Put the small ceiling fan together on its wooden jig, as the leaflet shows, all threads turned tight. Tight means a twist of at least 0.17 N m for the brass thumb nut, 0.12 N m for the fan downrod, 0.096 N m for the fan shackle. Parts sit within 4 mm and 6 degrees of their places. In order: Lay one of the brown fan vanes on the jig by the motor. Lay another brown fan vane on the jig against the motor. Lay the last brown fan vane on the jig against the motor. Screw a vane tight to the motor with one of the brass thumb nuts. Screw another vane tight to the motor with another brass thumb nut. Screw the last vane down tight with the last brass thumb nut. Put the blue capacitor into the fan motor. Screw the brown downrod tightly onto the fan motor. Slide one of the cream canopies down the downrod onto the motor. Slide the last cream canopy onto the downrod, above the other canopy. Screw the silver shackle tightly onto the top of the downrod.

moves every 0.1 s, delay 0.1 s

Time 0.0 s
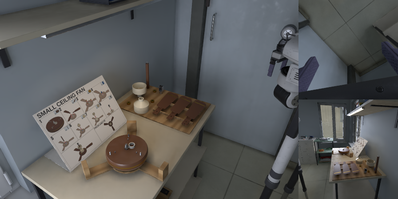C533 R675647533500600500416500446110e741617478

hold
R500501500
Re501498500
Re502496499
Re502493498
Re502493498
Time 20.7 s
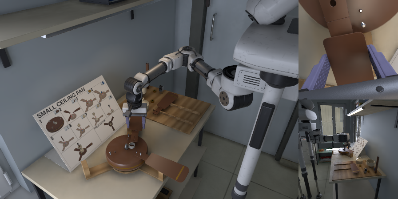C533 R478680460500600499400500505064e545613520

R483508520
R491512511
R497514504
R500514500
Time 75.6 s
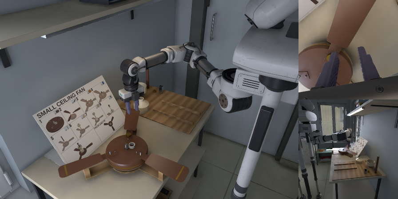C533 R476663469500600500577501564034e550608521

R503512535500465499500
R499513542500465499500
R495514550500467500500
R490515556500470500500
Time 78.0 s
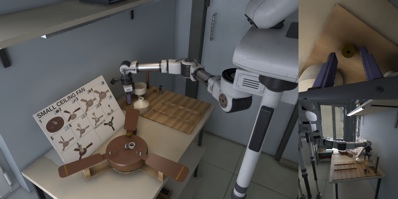C533 R462698542500600500476500597040e550631523

R500508500
R500503500
hold
hold
R500500500500500500460
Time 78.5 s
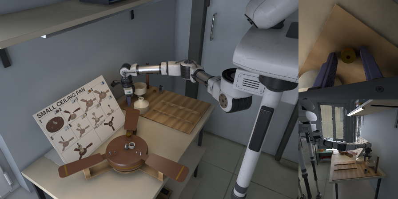C533 R462701542500600500475500597040e550633523

hold
hold
hold
hold
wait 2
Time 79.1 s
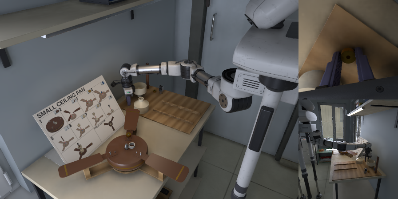C533 R462701542500600500475500597024e550633523

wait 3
R500488500
R501475498
R502459493500497500500
R505450486500493500500
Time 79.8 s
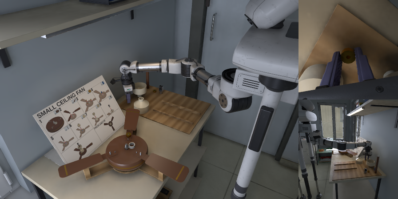C533 R462694541500600500475500597024e550630523

R509450472500486500500
R514458458500479499500
R518472448500473499500
R520484442499470499500
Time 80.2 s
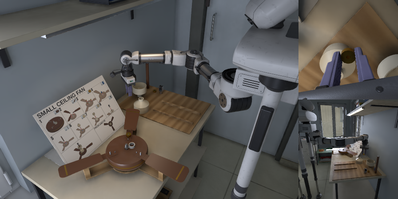C533 R466675528500600501453499588024e556620525

R521493439499469499500
R521496438499468499500
R521498437499468499500
R520499437499468499500
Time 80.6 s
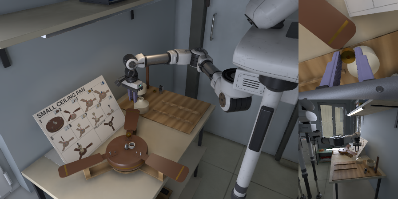C533 R475671502500600501419499559024e561617526

R517498437499466500500e490503497
R512498437499465500500e481504494
R506498439499465499500e472503490
R501497442500465499500
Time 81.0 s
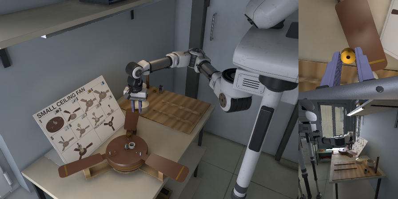C533 R480670476500600500401500513024e557618525

R495497446500465500500
R489496449499465500500
R484497452499465500500
R479497455500465500500
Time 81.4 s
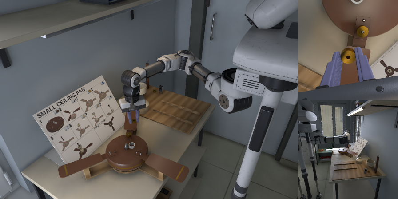C533 R477669454500600500407500463024e542617519

R475497458500465500500
R472496460500465500500
R470497460500465500500
R470497461500465500500
